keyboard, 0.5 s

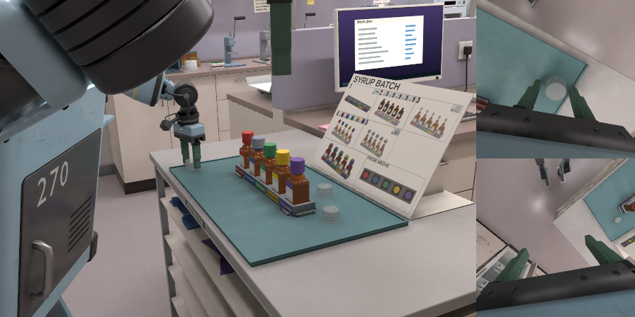R 49 56 554, 0 100 0, 9 0 100, 110. L -162 428 1303, 1 100 0, -58 1 82, 56. Base. Camera 457, -2 31 95, 100 5 0

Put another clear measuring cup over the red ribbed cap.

L> f1 x23
